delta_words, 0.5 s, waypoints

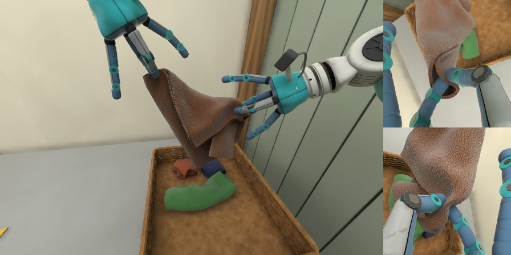R 113 118 309, -79 51 34, 42 3 91, 2, tips 0 -10 121, 76 0 122, 0 6 117, -75 0 122. L -76 35 295, 40 89 23, 45 2 -89, 0, tips 0 7 120, 75 0 122, 0 -6 119, -85 0 118. Base. Head 9 29. Camera 513, 0 48 88, 100 0 0

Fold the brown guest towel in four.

R right 2 down 22 near 6 tipaway 3 ccw 6 tipleft 4 close 2t500519486i500500500m500479483r500500500 L right 30 up 40 near 6 tipnear 4 cw 4 tipleft 12 open 1t500484487i501500500m500523481r498500499 B500500501 E500501
